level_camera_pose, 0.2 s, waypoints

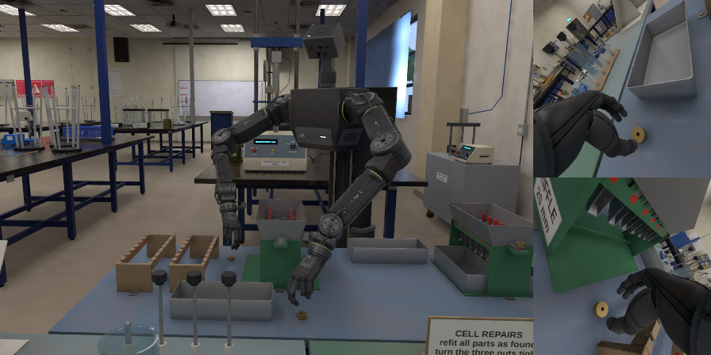R -123 501 1469, -17 98 -9, 46 0 -89, 39, tips 13 13 104, 20 65 105, 6 65 105, -8 34 56, -18 33 50. L 96 503 1046, 0 100 0, 73 0 68, 39, tips 12 -14 104, 20 -65 105, 5 -65 105, -8 -34 55, -18 -33 50. Base. Camera 562, 0 17 99, 100 -1 0
R469625617483598491546500411039t500500500i500500500m500500500r500500500l500500500 L524626511500600500573500568039t500500500i500500500m500500500r500500500l500500500 B500500500

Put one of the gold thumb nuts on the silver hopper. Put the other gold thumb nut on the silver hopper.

R469626617482598491546500411039r500500499l499500500 Li500500501m500499500
